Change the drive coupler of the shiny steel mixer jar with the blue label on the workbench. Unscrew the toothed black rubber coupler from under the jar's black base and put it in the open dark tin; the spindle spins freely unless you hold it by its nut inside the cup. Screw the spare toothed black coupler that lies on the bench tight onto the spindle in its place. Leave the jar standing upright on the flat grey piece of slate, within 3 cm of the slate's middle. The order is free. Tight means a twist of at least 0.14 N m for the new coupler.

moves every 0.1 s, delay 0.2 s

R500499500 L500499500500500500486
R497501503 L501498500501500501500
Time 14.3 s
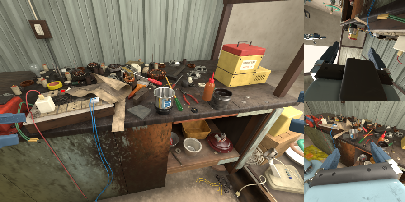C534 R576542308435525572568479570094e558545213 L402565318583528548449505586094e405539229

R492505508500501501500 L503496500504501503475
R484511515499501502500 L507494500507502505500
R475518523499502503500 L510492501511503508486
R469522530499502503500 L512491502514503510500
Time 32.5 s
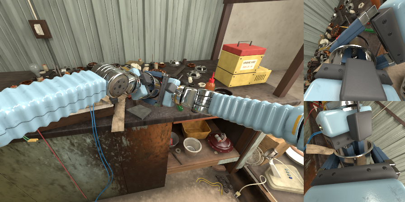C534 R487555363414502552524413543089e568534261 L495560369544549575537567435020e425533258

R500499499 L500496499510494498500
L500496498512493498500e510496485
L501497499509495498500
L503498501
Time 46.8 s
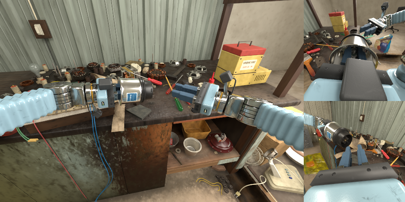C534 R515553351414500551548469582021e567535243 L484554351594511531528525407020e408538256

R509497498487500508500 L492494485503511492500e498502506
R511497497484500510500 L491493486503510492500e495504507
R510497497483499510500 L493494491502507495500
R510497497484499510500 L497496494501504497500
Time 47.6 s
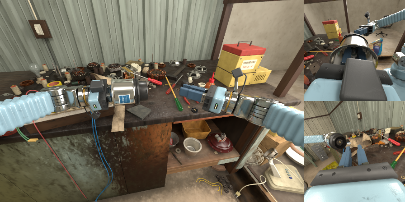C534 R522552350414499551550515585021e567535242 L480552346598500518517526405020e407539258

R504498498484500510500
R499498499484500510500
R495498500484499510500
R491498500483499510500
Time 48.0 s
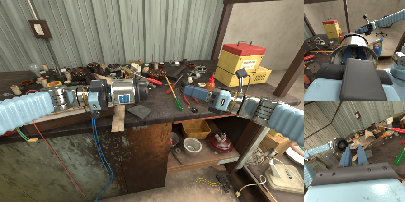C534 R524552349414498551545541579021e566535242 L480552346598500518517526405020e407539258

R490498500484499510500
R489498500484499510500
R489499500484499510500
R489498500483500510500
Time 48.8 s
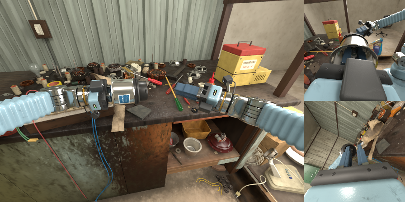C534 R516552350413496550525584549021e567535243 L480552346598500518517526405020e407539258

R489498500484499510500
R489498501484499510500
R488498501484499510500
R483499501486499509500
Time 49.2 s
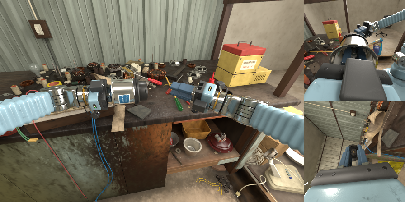C534 R512552351413495550512594530021e567535244 L480552346598500518517526405020e407539258

R478499501488499508500
R479499501491500505500
R483498500495500503500
R490498500
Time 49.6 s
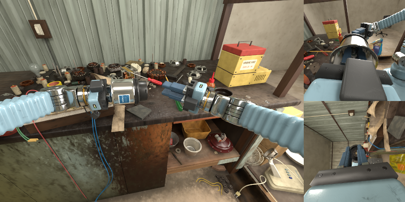C534 R504552352413494549500599512021e567535246 L480552346598500518517526405020e407539258

hold
hold
hold
R498499498 L501498499495500499500
R494499498500500500505 L501498499490500498500
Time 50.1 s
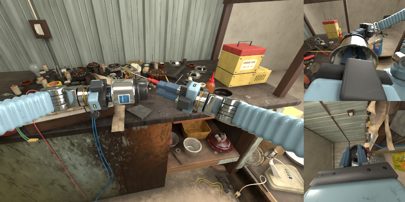C534 R501552352413494550498600509021e567535247 L480552346598500518517526405020e407539258

R489499497 L500498499487500497500
R486500497 L500498499487500497500
R485500496 L500498499487500497500
R486500496 L500498499488500498500
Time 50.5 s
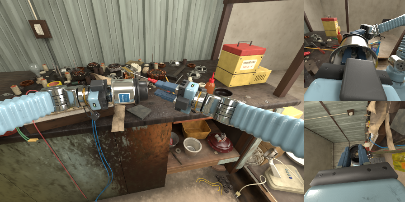C534 R499552352413494550498600509026e567535247 L480552346598500518518514403020e407539258

R488499496 L500498499493501499500
R492499498
R496499498500500500503 L501498499500500499500
hold
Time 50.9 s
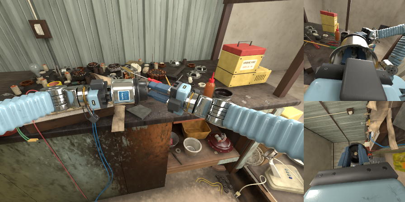C534 R492552351413494550498600508026e567535248 L480552346598500517517498402020e407539258

hold
R500498499500500500495
hold
L500498499500500500500
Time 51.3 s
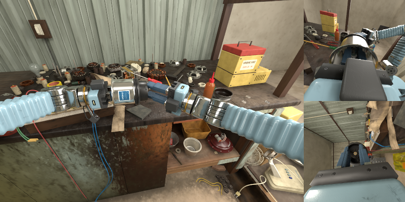C534 R492552351413494550498600508029e567535248 L480552346598500518518497402020e407539258

hold
hold
R500498499500500500497
R499498498
R497498497
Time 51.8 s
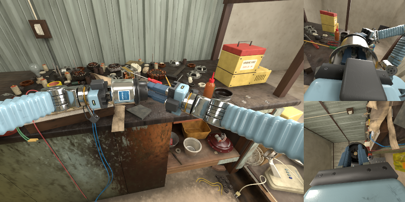C534 R492552351413494550498600508021e567535248 L480552346598500518518497402020e407539258

R496499497
R496499498 L501498499
R495499499 L503498499
R495499498 L504498500
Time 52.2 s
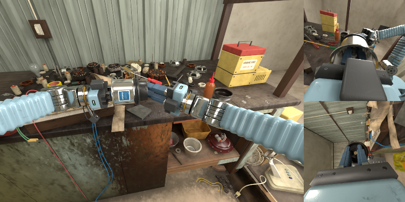C534 R491552350413494550498600508021e567535248 L480552346598500518518497402020e407539258

R495498497 L504498499
R495498497 L505498499
hold
hold
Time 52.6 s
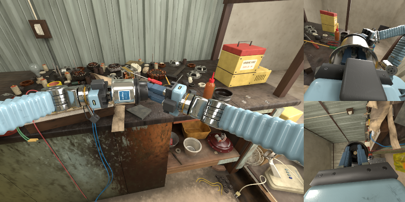C534 R490552350414494550498600508022e567535248 L481552346598500518518497402020e407539258

R492498497 L508498500
R489498496e496498502 L511498500
R486498494 L513498500
R484498493 L516498500
R482497492501497500500 L518497500
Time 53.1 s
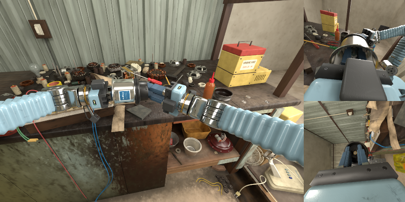C534 R490552350415495552498600508022e566534247 L481552346598500518518497402020e407539259

R481497492501496500478 L519497500
R480497491
hold
hold
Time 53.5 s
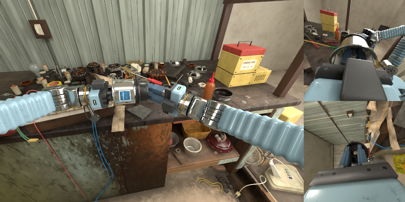C534 R490553351415495553499600508022e566534247 L481552347598501518518497402020e407539259

hold
hold
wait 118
R480495491518494503500 L519496500484500496500
R480493491535494506500 L519496500466500493500
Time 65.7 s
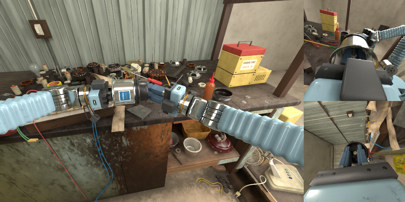C534 R490553351416495553499600508022e566534247 L481552346598501518518497402020e407539259

R481493491548495507500 L520496500454500490500
R481492489556496508500 L520496500446500488490
R482494488553496508500 L520497500448500488478
R482495489534496505500 L520497500468501492500
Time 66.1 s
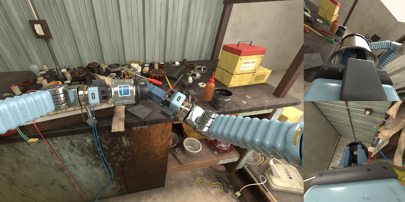C534 R490551350417465543492584553021e567534257 L481552347598502518517451415022e407539259

L520496499487501496500
R481496490505496498500
L520496498499501498500
hold
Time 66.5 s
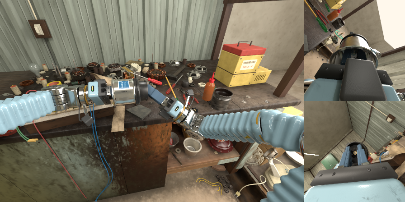C535 R490551349420446526487558581021e568536276 L481552346598502519513421440021e408538258

L520496499
hold
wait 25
R482495489527496502500 L520496499475501494500
R482494486551496506500 L520496499451501489500
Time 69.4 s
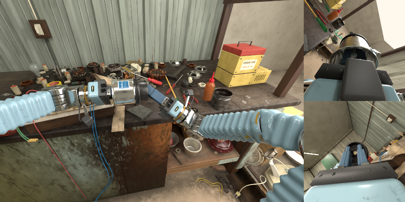C534 R490551350420446526487558581021e568536277 L481552347598501519512421440021e408538258

R482496486564497508500 L520497500437501487500
R483497485560497508500 L520497499441501488500
R483497487540498505500 L521496498462501491500
hold
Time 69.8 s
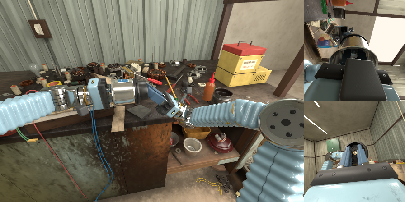C535 R490550347427435479484486598021e567545301 L480552346598501519499400508021e408538258

R483497489 L521495498496502498500
hold
R482497491502498497500
hold
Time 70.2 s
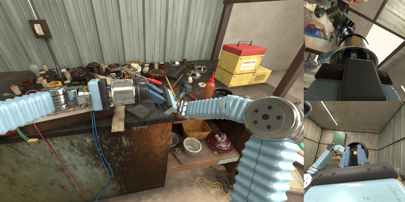C534 R490550347429436471486472595021e566547304 L480553347598501518497403522022e408538258

hold
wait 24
L521495499510501501500
L521495499521501503500
L521495499527501504500
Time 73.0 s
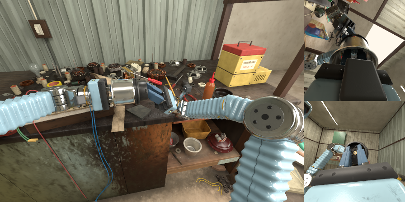C535 R490550347429436470486472595021e566547304 L480553347598501518496403522022e408538258

R483497491 L520496499527501504500
R487497492 L516496498518501503500
R492497493 L512496497508501501500
R497497494501498497500 L507496497
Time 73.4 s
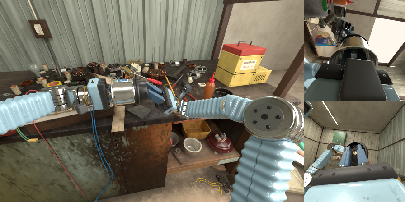C535 R490550347429436470486471595021e566547304 L480552347598501518502400490021e408538258

R501497496501499497514 L503496497
R506498498500499498506 L502497498
R513498500 L501497499
R520499503
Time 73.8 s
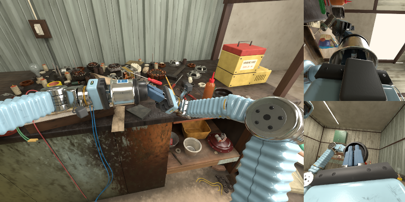C534 R491550346428438468484470594020e566547303 L480552346598501517503401484020e408538258

R521498503500500500525 L499498499501500500500
R514499502499499498500 L499498499508500501500
R505499500497498496540 L500498499516500502500
R499499499494496494528 L500498499520500503500
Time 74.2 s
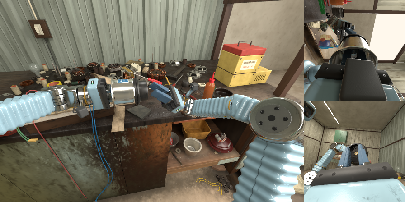C535 R498550347428439468483472594039e569546301 L481552346598500517504402482020e408538258

R498499499491494491519 L500498499521500504500
R498499499489492489500 L500498499522500504500
R499499499488492488500 L500498499521500503500
R499499499487493488500 L500498499521500503500
